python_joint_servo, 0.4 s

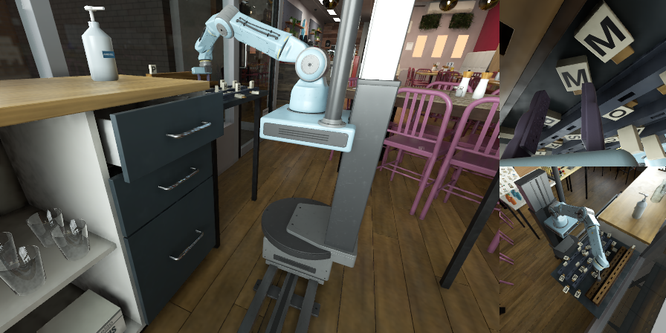R joints 0 64 -45 60 -109 -94 26, 673 -189 841, -11 10 -99, -62 -78 -1, 37. Torso joints 453. Base. Camera -127 988 982, 37 -83 -42, -91 -42 3
arm.servo_j([-0.005, 1.124, -0.780, 1.054, -1.903, -1.636, 0.457])
arm.gripper.move(0.037)
torso.move(0.453)
base.move(0.000, 0.000, 0.000)

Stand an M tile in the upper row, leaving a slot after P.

arm.servo_j([0.002, 1.128, -0.801, 1.064, -1.907, -1.583, 0.418])
